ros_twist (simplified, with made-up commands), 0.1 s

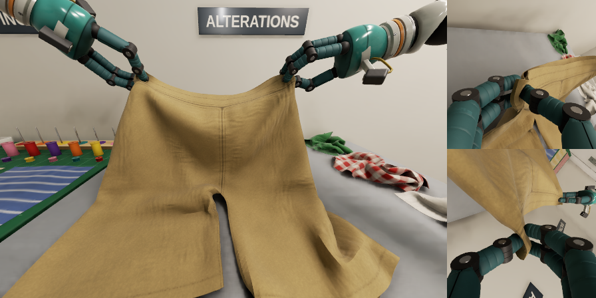R 550 -141 1019, 29 89 -35, -58 45 68, 0, tips 0 -6 142, 12 10 145, -12 10 146. L 551 176 1018, 50 -64 -59, -41 -77 49, 0, tips 0 5 142, 12 -8 145, -12 -8 145. Base. Head 0 23. Camera 196 0 1002, 92 0 -39, 0 -100 0

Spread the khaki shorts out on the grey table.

right_twist: {linear: {x: 0.000, y: 0.000, z: 0.000}, angular: {x: 0.00, y: 0.00, z: 0.00}}
right_gripper: {position: 0.000}
right_thumb: {thumb_x: 0.000, thumb_y: 0.000, thumb_z: 0.000}
right_index: {index_x: 0.000, index_y: 0.000, index_z: 0.000}
right_middle: {middle_x: 0.000, middle_y: 0.000, middle_z: 0.000}
left_twist: {linear: {x: 0.000, y: 0.000, z: 0.000}, angular: {x: 0.00, y: 0.00, z: 0.00}}
left_gripper: {position: 0.000}
left_thumb: {thumb_x: 0.000, thumb_y: 0.000, thumb_z: 0.000}
left_index: {index_x: 0.000, index_y: 0.000, index_z: 0.000}
left_middle: {middle_x: 0.000, middle_y: 0.000, middle_z: 0.000}
cmd_vel: {linear: {x: -0.007, y: -0.001}, angular: {z: 0.00}}
head: {pan: 0.00, tilt: 0.00}
